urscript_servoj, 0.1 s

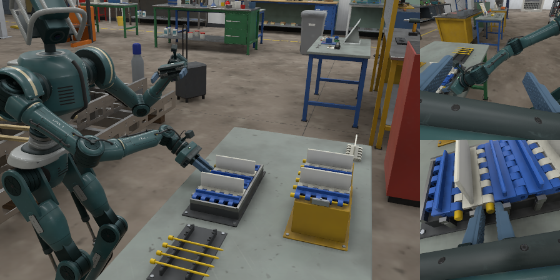R joints 58 0 -78 69 1 -70 -101, 630 53 44, 85 -1 -53, -1 -100 0, 18. L joints 17 41 24 115 -57 88 -51, 373 248 319, 18 -98 -11, -96 -16 -22, 110. Torso joints 407. Base. Camera 1088 -1216 709, -31 87 -37, 94 35 2
servoj([1.0210, 0.0062, -1.3657, 1.2070, 0.0137, -1.2134, -1.7703]) # right
rq_move(214) # right
servoj([0.3037, 0.7073, 0.4108, 2.0071, -0.9876, 1.5436, -0.8903]) # left
rq_move(0) # left
set_torso([0.407])
set_base([0.000, 0.000, 0.0000])

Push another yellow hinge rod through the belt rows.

servoj([1.0236, 0.0065, -1.3645, 1.2064, 0.0145, -1.2143, -1.7723]) # right
rq_move(193) # right
servoj([0.3039, 0.7071, 0.4103, 2.0063, -0.9879, 1.5438, -0.8907]) # left
set_base([0.000, 0.000, -0.0001])
